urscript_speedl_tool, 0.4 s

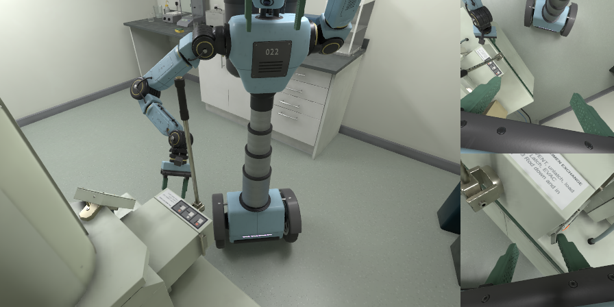R -221 691 621, -14 78 -61, -89 -37 -27, 61. L 103 131 666, 0 100 0, 100 0 9, 110. Camera 1555, -1 62 78, 100 1 0

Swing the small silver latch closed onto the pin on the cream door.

speedl(in_tool([0.017, -0.016, 0.006, 0.00, 0.00, 0.00]), a=5) # right
rq_move(115) # right
speedl(in_tool([0.000, 0.000, 0.000, 0.00, 0.00, 0.00]), a=5) # left
rq_move(0) # left
